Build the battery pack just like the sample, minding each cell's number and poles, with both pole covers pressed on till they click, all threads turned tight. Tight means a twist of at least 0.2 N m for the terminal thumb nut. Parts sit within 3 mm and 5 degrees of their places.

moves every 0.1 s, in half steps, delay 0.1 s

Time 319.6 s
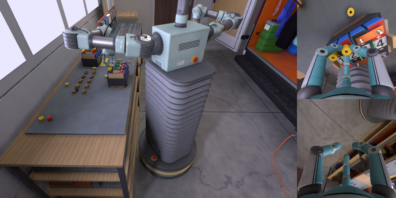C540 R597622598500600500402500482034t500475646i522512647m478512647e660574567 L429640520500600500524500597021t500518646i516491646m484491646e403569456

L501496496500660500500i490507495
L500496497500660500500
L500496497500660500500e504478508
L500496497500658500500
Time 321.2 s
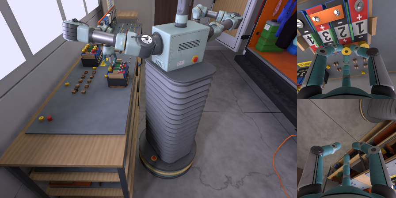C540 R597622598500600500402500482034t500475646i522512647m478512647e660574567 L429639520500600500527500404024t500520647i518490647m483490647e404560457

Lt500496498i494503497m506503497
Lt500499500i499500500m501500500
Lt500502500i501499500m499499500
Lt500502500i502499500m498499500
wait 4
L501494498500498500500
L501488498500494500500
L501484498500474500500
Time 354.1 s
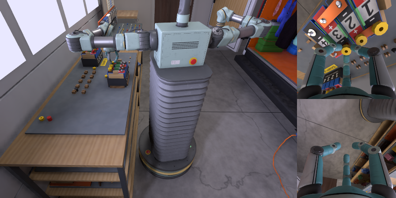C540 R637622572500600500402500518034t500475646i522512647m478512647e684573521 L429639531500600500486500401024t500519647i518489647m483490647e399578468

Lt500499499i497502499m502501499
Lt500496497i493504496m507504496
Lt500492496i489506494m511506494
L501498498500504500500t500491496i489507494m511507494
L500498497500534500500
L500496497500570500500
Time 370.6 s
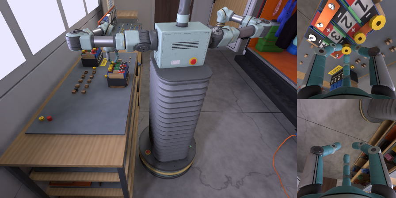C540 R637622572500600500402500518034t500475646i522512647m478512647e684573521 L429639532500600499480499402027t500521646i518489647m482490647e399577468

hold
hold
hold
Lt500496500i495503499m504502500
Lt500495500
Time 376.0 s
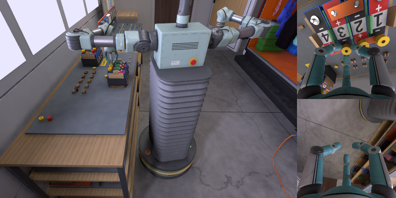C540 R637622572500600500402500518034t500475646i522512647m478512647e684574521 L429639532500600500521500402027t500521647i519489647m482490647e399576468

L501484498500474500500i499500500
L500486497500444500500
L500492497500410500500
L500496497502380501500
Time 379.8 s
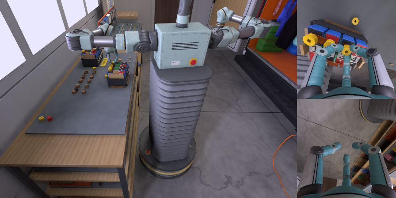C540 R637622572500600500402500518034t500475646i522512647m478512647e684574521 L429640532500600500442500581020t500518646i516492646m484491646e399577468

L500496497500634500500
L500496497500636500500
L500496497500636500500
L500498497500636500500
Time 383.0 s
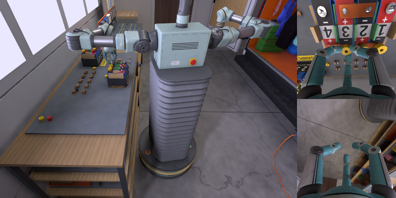C540 R637622572500600500402500518034t500475646i522512647m478512647e684574521 L429640532500600499544499410019t500517646i513488645m484497645e399576469

Lt499481490
Lt499485493i487522488m525499488
Lt500495498i495507497m508501497
Lt500501500i501500500m499500500
Lt500502500i502499500m498498500
Lt500503500i504499500m498497500
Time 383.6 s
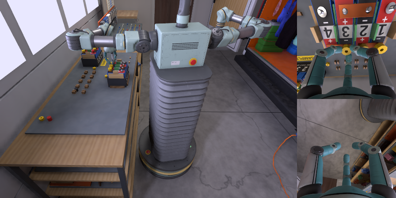C540 R637622572500600500402500518034t500475646i522512647m478512647e684574521 L429640532500600499544500410023t500519646i514486646m481498646e399576469

Lt500503500i504499500m498496500
Lt500506499i507499500m496493500
Lt500505500i506500501m497492501
Li505501501
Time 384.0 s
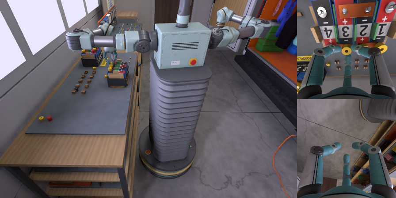C540 R637622572500600500402500518034t500475646i522512647m478512647e684574521 L429639532500600499543500410031t500524646i519485646m478492646e399576469

hold
Li501501500m500498500
L500496497
L500494497e497504498
L500488497e500502497
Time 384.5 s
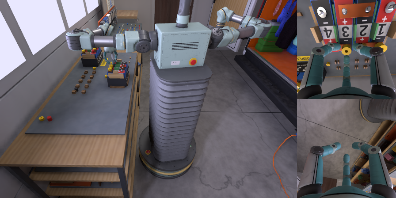C540 R637622572500600500402500518034t500475646i522512647m478512647e684574521 L429639532500600499543499410036t500526646i522487646m477487647e399576469

L501484496e498502499
L501478496e498500496
L500472497e500498497
L500472497e499502502
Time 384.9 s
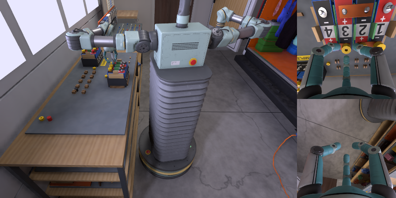C540 R637622572500600500402500518034t500475646i522512647m478512647e684574521 L429637532500600499543500410036t500526646i522487646m477487647e399576468

L500474497e499504502
L500482497e498504499
Le499506502
hold
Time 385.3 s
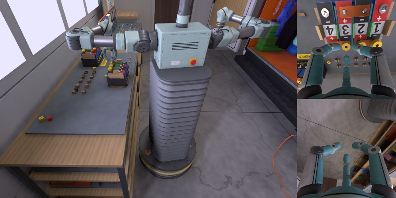C540 R637622572500600500402500518034t500475646i522512647m478512647e684574521 L429634532500600499543500410036t500526646i522487646m477487647e399576468

hold
hold
L501484496
L501468496
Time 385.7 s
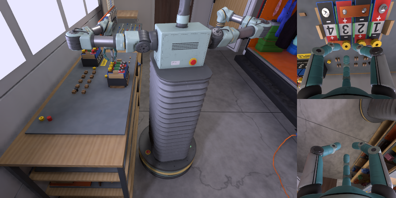C540 R637622572500600500402500518034t500475646i522512647m478512647e684574521 L429633532500600499543499410036t500526646i522487646m477487647e399576468

L500446497
L500434497
L500434497
L501442496501500498500
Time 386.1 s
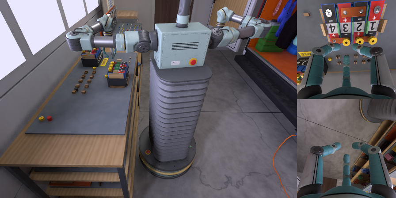C540 R637622572500600500402500518034t500475646i522512647m478512647e684574521 L429624532500600499543500410036t500526646i522487646m477487647e399579470

L501462496
hold
hold
hold
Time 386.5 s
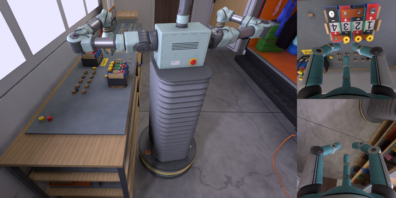C540 R637622572500600500402500518034t500475646i522512647m478512647e684574521 L429620532500600500543500410036t500526646i522487646m477487647e399581471

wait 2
L500498497
hold
L498498499500496500500
L497500500500492500500
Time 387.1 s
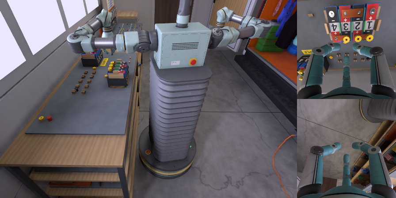C540 R637622572500600500402500518034t500475646i522512647m478512647e684574521 L429620532500600500543500410036t500526646i522487646m477487647e399581472

L496500502501484498500e500500503
L495500506501478498500
L493500509500468497500e496500505
L490502513501460496500e500506510
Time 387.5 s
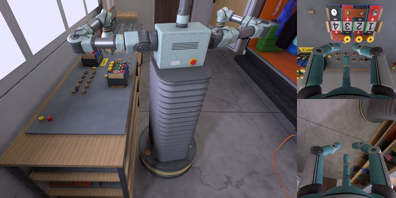C540 R637622572500600500402500518034t500475646i522512647m478512647e684574521 L429620533501600500553500415036t500526646i522487646m477487647e399582472

L489502514499452494500e498506512
L488504518499446494500e497510513
L485502522499440494500e499512514
L483502525499434494500e499512517
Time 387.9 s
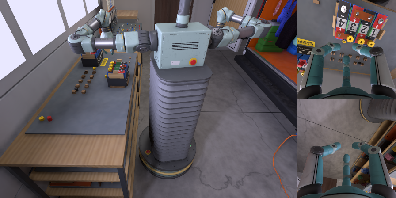C540 R637622572500600500402500518034t500475646i522512647m478512647e684574521 L427620536504600500574497433036t500526646i522487646m477487647e399582474

L482504526498426493500e499512520
L481504531498420493500e500512523
L480504532495416493500e499508524
L478504534495412493500e502512530
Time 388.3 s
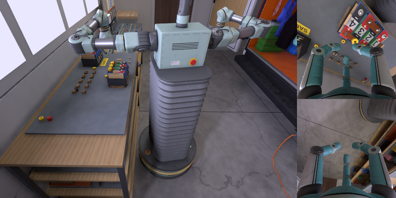C540 R637622572500600500402500518034t500475646i522512647m478512647e684574521 L424621541508600501595493469036t500526646i522487646m477487647e399584477

L477504535492408494500e499506530
L476504537492402494500e501506531
L475504539491400495500e501502534
L472502539490398497500e501500534
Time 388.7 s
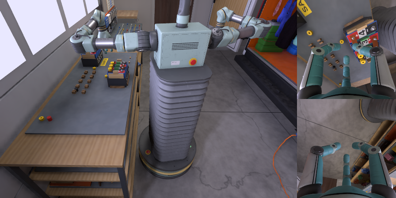C540 R637622572500600500402500518034t500475646i522512647m478512647e684574521 L420622547511599501597489520036t500526646i522487646m477487647e399585481

L472500539490396497500e503500535
L471500540490396497500e503500535
L470498538488394498500e503496535
L467498538487394500500e503490535
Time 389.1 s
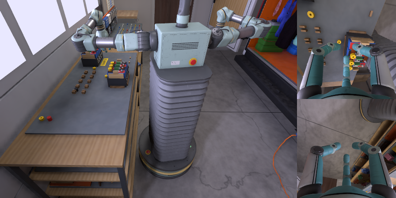C540 R637622572500600500402500518034t500475646i522512647m478512647e684574521 L415623554512599501571491570036t500526646i522487646m477487647e399584486

L469496536489394501500e504490537
L467492535489396501500e504488537
L467490532490398503500e503484535
L465488531489400504500e504482534
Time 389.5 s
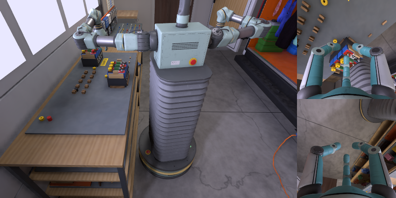C540 R637622572500600500402500518034t500475646i522512647m478512647e684574521 L410622560511599501522497598036t500526646i522487646m477487647e400582491

L465486528491402505500e504482534
Re499500504 L465484525491404505500e506478531
L465484521492408507500e508476529
L467482520493412505500e507474523
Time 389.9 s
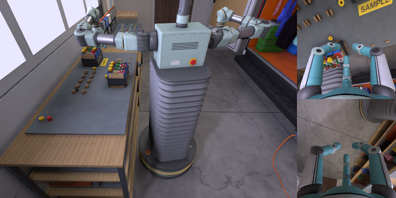C540 R637622572500600500402500518034t500475646i522512647m478512647e684574521 L404621564508600500469502595036t500526646i522487646m477487647e401579496

L468482518495418506500e506478528
L468480515495424506500e507480523
L470480512497430508500e506480518
L473480509498436506500e505482519
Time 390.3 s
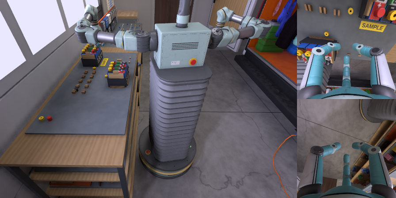C540 R637622572500600500402500518034t500475646i522512647m478512647e684574521 L399618567505600500432503573036t500526646i522487646m477487647e402576499

L474482507498444506500e506482515
L478482505499452504500e505482517
L482486504499458504500e504484514
L485486503499466504500e504488514
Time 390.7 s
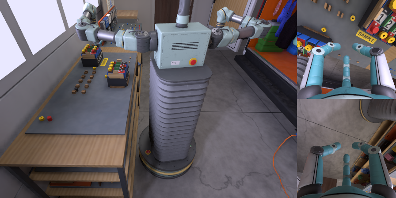C540 R637622572500600500402500518034t500475646i522512647m478512647e684575521 L395616569502600500414502551036t500526646i522487646m477487647e402573500

L489488501499474504500e504490511
L493492499500484503500
L496494499
L498496499502496501500
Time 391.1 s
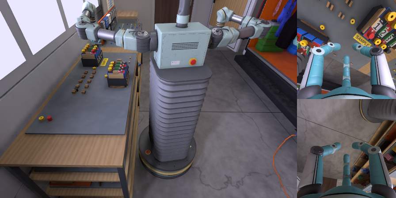C540 R637622572500600500402500518034t500475646i522512647m478512647e684575521 L393615569500600500409500541036t500526646i522487646m477487647e402572501

hold
hold
hold
L495506496500478500500
L490514497500454500500
